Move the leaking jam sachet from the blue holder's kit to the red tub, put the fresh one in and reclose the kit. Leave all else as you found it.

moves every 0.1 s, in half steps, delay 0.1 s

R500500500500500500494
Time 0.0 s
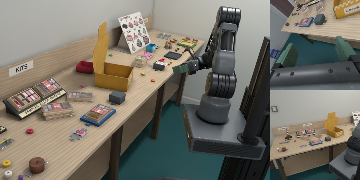C526 R573642617408530474487540591094e615557582

R498500501503500497500
R495500504507502490500
R491500509511504484500
R490502511514506478500
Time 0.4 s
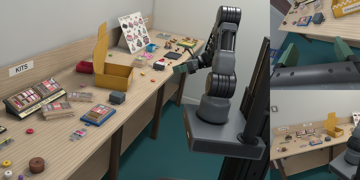C526 R572642618410535475490538592088e614556581

R489502514517508473500
R487502515518508472500
R487502515518508472500
R487502515518508472500
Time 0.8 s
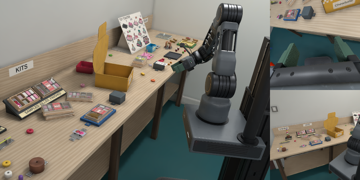C526 R569642621418555486501526596088e611552573

R489502514518506472500
R489500514518506472500
R489498514518508472500
R489498514517508475500
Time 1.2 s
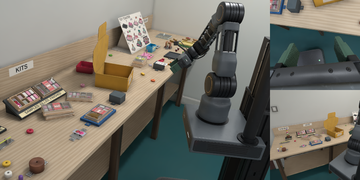C526 R567643624433574501511509599088e609549562

R491500510513506481500
R495500509510504487500
R497500503506502493500
R498500501503500497500
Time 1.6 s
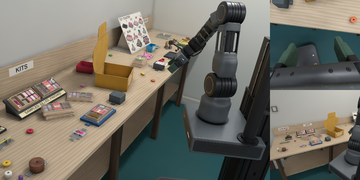C526 R565643626441580508515501599088e608548558

hold
hold
hold
B504500505
B509500513
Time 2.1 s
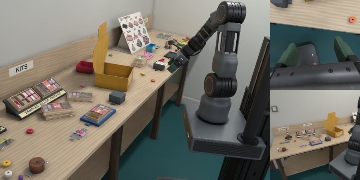C526 R565643626442581509515500599088e607548558

B515500523
B521501531
B527501539
R497500499 B533501545
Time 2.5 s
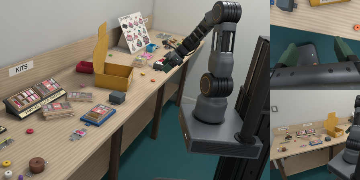C526 R551643621441581504507500600088e597548556

B537502551
R498500499 B541502558
B546503563
B550503568
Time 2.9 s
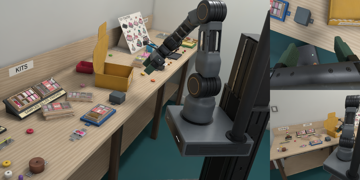C526 R527643609441581496493500600088e583548552

B553504573
B555504576
B556504577
B558504579
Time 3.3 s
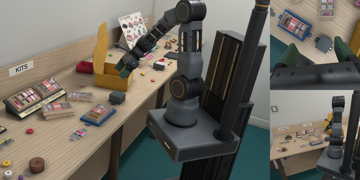C526 R487643580444581481468500595088e553548537

B558505581
B558505582
B558505579
B556504575
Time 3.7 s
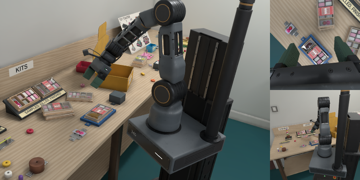C526 R456643542451581468445500584088e531548517

B554504573
B551504571
B548504566
B544503559
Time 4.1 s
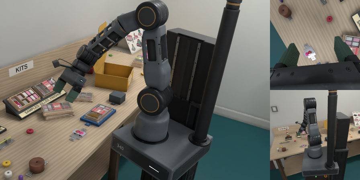C526 R437643502459581458428500569088e516548495

B540503553
B535503548
B530502541
B524502531
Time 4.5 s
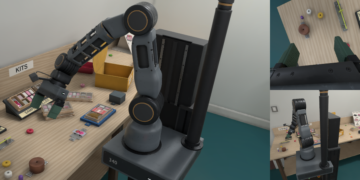C526 R429643470467581452417500556088e509548478

B519501524
R500500503 B514501517
B507501509
hold
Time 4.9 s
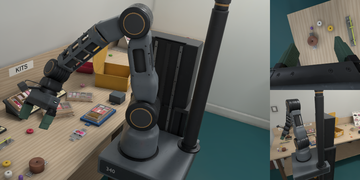C526 R427643457470581450414500551088e507548471

hold
hold
hold
B499500500
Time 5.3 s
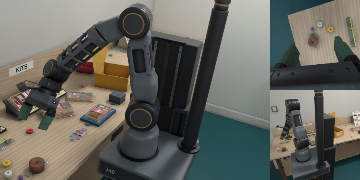C526 R428643457470581449414500551088e507548471

B496500499
B490500500
B484500502
B479500504
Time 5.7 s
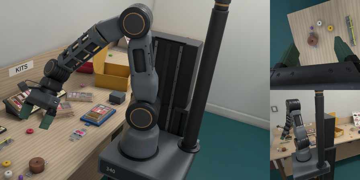C526 R429643461470581450414500551088e508548475

B474500505
B469500506
B464499507
B459499507
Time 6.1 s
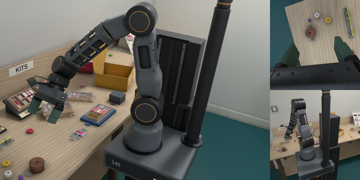C526 R434643472470581450414500551088e514548487

B454499506
B450499505
B446499505
B443499504
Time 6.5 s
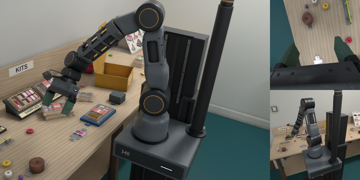C526 R443643489470581449414500550088e523548507

B440499503
B437499503
B434499503
B432499502
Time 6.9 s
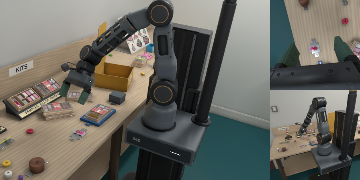C526 R454643513471581449413500550088e534548532

B429499501
B429499501
B427499501
B426499500
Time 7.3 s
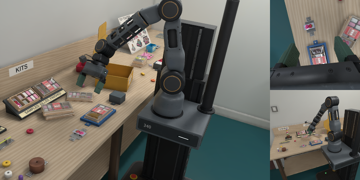C526 R467643541471581449413500549088e547548561

B426499500
B427499500
B428499500
B428500500
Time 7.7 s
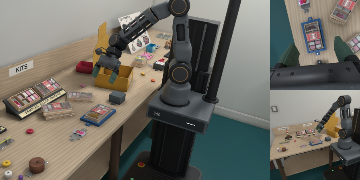C526 R480643570471581449412500548088e560548590

B431500500
B431500501
B434500502
B436500502
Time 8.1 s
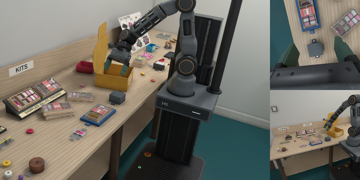C526 R490643595471581448412500548088e569548611

B440500502
B443500502
B447500501
B450500501
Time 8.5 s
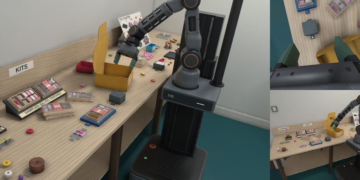C526 R502643622472581448412500548088e582548641

B455500501
B460500502
B465500501
B470500501
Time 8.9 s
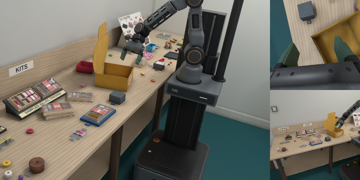C526 R509643638472581448412500547088e587548655

B474500501
B479500501
B485500500
B491500500
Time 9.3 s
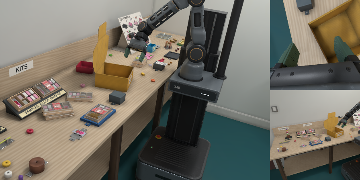C526 R513643648472581448412500547088e592548665

hold
hold
hold
hold
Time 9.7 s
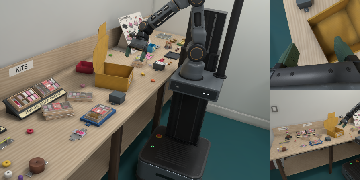C526 R514643650472581448412500547088e593548668

hold
R493502479
R487502454
R479504429
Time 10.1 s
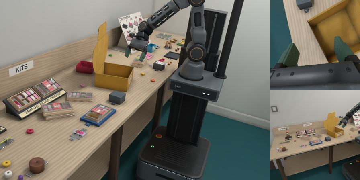C526 R514643649472581448412500547088e592548667

R475506413
R473506405
R470506402
R470508402
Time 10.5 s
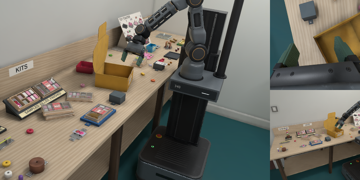C526 R508644628472581449412500547088e585550662

R470510402
R469512403
R466516403
R463518406500498500500
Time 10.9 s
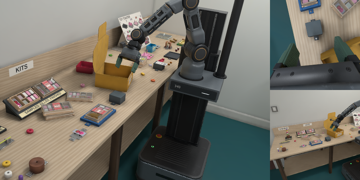C526 R501647607472581449412500547088e576554653

R463520406
R463522408
R460526408499498501500
R458528410500498500500
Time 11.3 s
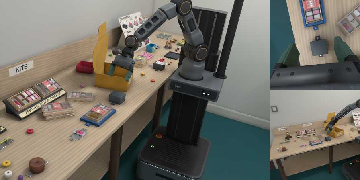C526 R493652586473582449411500546088e565563643

R457530411500498500500
R457530411500498500500
R458530413500498500500
R461528418500498500500
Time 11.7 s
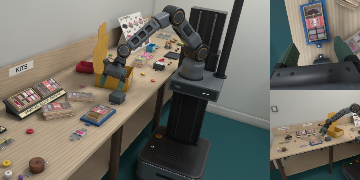C526 R484659567475582449410500544088e556577631

R465526426
R472520444499498501500
R481514463
R489506483
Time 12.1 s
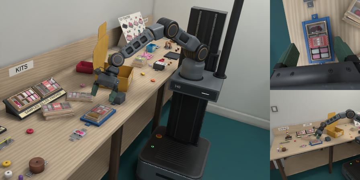C526 R477664552475582448410500543088e551589624

R496502496500500500500
hold
hold
hold
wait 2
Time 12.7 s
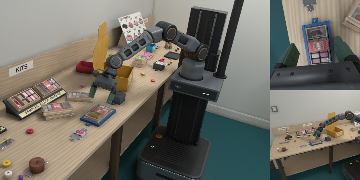C526 R476664551475582448410500543088e551590623

R499498501
hold
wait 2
R499518499
R497536497
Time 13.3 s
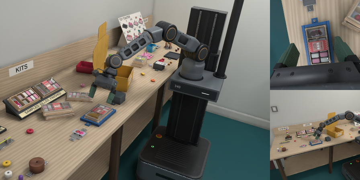C526 R476664551475582448410500543088e550591623

R494548497
R494550497
R496544498
R499534499
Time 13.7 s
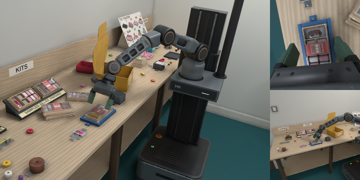C526 R475675550475582448410500543088e548598622

R500524500
R500520500
R500512500
hold
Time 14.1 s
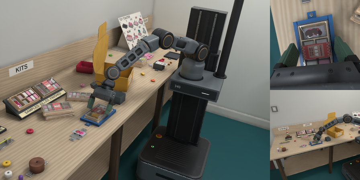C526 R475680550475582448410500543088e548600621

hold
R500500500499500499497
hold
hold
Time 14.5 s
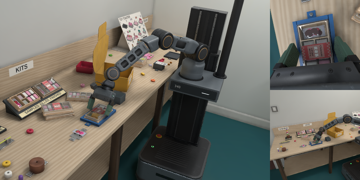C526 R475680550476582448410501543088e547601621

hold
R500500500500500500497
hold
R500500500500500500497
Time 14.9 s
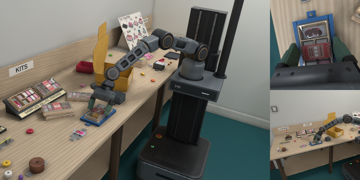C526 R475680550476582448410501543082e547601621

hold
R500500500500500500497
hold
R500500500500500500497
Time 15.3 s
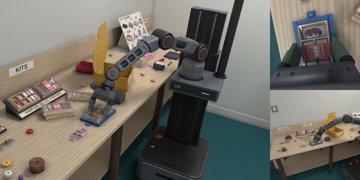C526 R475680550476582448410501543076e547601621

hold
hold
R500500500500500500497
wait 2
R503500500500490500500
R503500500500482500500
R500500500500486500500
hold
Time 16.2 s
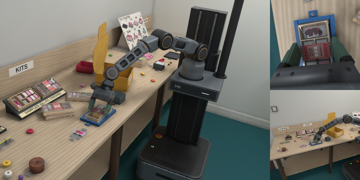C526 R475680550479582446407501537076e547602622

R500496500
R500494500
R500492500
R500490500501494501500
R501490501501500501500
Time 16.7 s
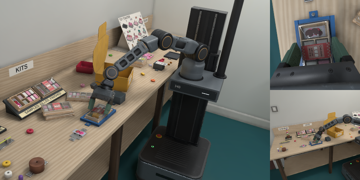C526 R475680550479582447407500537076e547601622

R500488500500506500500
R500478500500506500500
R500466500501504499500
R501464501
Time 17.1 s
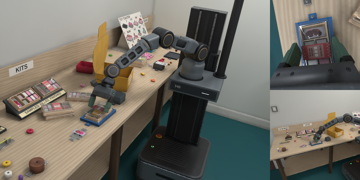C526 R475675550476582448409500542076e548597622

R500468500500502500500
R500484500
hold
hold
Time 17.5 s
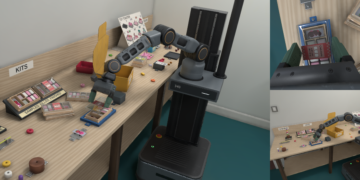C526 R475670550476582448410500543076e549595622

R507492516
R516484534
R527482554
R535488569
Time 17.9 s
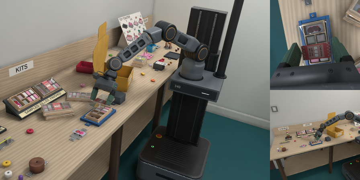C526 R477668555476582448410500543076e550590624

R539494579
R540500583
R540502583
R539502584
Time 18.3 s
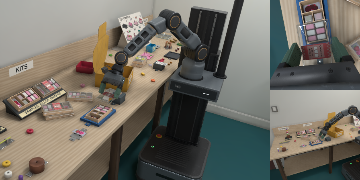C526 R487667575475582448410500543076e556574635

R536502579
R534504567
R527504552
R517502536
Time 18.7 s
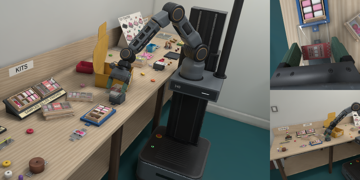C526 R494667590475582448410500543076e560567642

R508500517
hold
hold
R498516504500498500490
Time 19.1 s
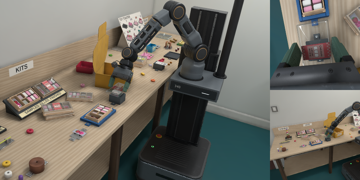C526 R495667592476582448410500543076e561566643

R498530507500498500490
R498530507500500500490
R498524504500500500500
R500522503
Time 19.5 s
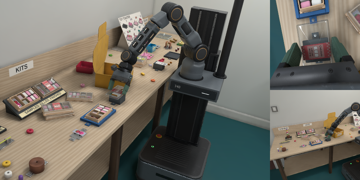C526 R495673593476582448409500542075e558569643

R500518500500500500513
R500510500
hold
hold
